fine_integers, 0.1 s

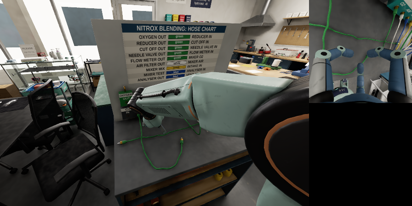R 486 32 153, 37 -38 -84, -32 -91 27, 36, tips 0 -26 133, 22 13 133, -23 13 132. Base. Head -17 32. Camera 69 184 562, 81 -25 -53, -30 -95 0
48601,3185,15349,27003,-3609,6208,3561,0,-2604,13252,2189,1265,13275,-2263,1300,13229,0,0,0,-3026,5529

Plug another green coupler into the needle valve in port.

45699,1141,18549,27425,-1731,6592,3612,0,-2650,13275,2147,1264,13267,-2263,1322,13216,1,-23,1,-3019,5531
